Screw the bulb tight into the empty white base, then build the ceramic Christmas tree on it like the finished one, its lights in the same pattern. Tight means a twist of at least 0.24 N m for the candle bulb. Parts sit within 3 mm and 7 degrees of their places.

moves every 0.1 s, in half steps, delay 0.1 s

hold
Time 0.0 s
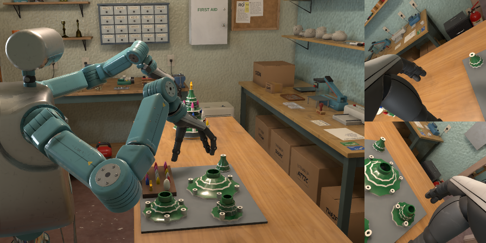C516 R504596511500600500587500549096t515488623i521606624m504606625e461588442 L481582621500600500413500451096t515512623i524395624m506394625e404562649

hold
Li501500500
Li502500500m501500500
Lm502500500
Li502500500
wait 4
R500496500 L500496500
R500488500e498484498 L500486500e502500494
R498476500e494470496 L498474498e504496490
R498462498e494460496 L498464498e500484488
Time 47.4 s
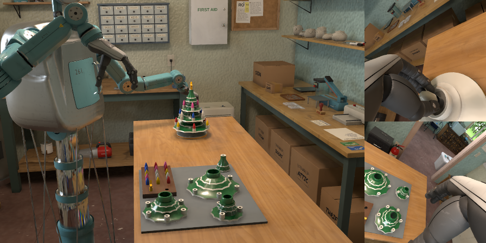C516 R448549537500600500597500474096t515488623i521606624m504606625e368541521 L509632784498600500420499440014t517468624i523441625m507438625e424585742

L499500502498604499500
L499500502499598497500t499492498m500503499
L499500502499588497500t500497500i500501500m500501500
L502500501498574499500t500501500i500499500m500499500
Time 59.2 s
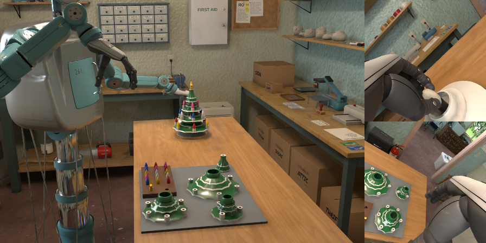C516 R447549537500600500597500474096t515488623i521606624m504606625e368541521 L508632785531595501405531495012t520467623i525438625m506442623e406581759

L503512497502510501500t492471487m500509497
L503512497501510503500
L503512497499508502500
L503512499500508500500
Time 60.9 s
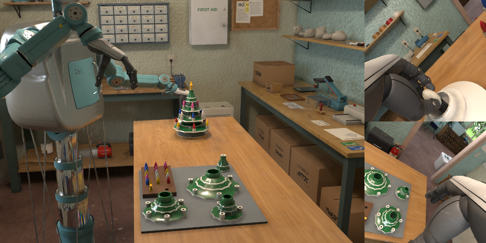C516 R447549537500600500597500474096t515488623i521606624m504606625e368541521 L508632785531595498405531505012t519468624i525439625m505442624e408579760

L503514497500510500500
L503514497500508500500
hold
hold
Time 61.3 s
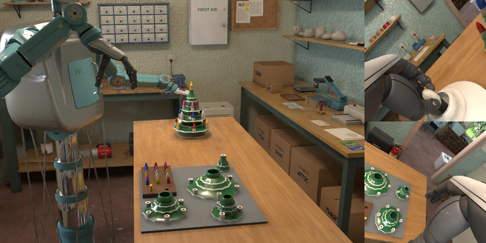C516 R447549537500600500597500474096t515488623i521606624m504606625e368541521 L508632785532595497406532510012t519468624i525439625m505442624e409579760

hold
L504502502500500500500
hold
hold
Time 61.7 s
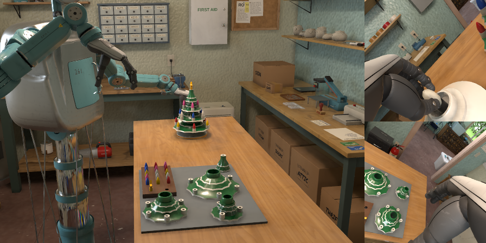C516 R448549537500600500597500474096t515488623i521606624m504606625e368541521 L508631785531595497406531509012t519468624i525439625m505442624e409579761

hold
L502502501500500500500
hold
hold
Lt492472487i496516493m501508496
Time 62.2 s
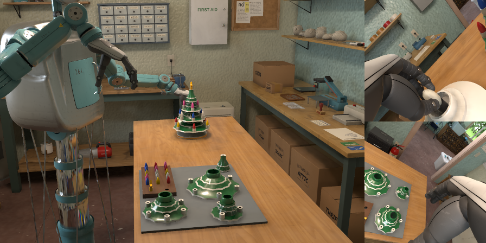C516 R448549537500600500597500474096t515488623i521606624m504606625e368541521 L508631785531595497405531508012t514467623i525439625m505442624e408579761

Lt515479491i496516494m500512494
L494502499t515486495m499513494
Lt515488496
Lt514488495i496514495
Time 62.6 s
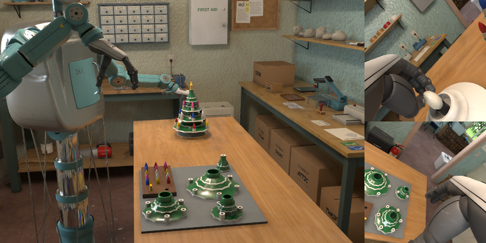C516 R448549537500600500597500474096t515488623i521606624m504606625e368541521 L510631785532595497406532509000t504448616i525443624m507443624e409578760

L495508498501496503500t513492496i496512496m499511495
L495514496501484503500t511506502i498503499m500501499
L496518494501474503500t508522505i500493500m500490501
L494518493501472503500t506527506i500489500m500486502
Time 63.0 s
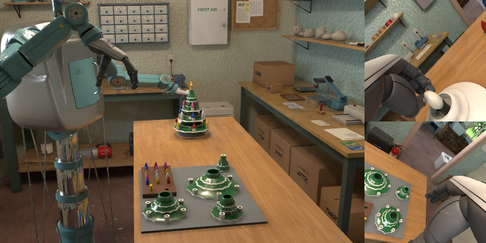C516 R448549537500600500597500474096t515488623i521606624m504606625e368541521 L510631785532595499405532504000t504450616i524442625m506443625e408579760

L493516490499476502500t508530508i500488501
L496510489500482500500t513525506i500493501
L500484496500490500500t509510503i500498501m500499500
L498460499t504502501i500501500
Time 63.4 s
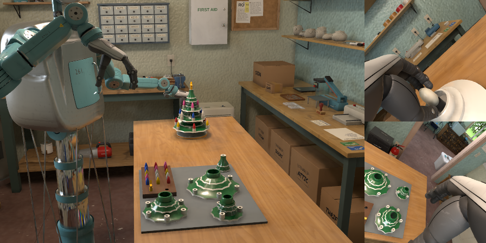C516 R448549537500600500597500474096t515488623i521606624m504606625e368541521 L509633784531595504406531488032t513477623i524430625m506430626e405582757

L491448496498498504500t500493500i500506500m500505499
L478452486499496508500t498492499
L453468473499492513500
L430482460498490514500t499496500m500503499
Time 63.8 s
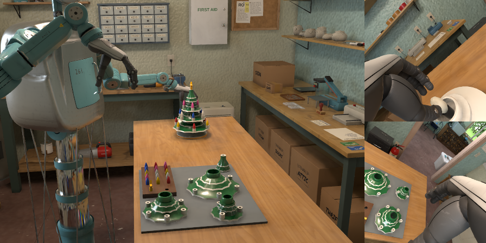C516 R448549537500600500597500474096t515488623i521606624m504606625e368541521 L507624783528596504405528485027t516476624i524435626m506433626e402582758

L414492453498490514500
L409498449496492514500t500497501m500501500
L407504448496492514500t500498500i500501500m500502500
L408508446496492514500i500500499m500500501
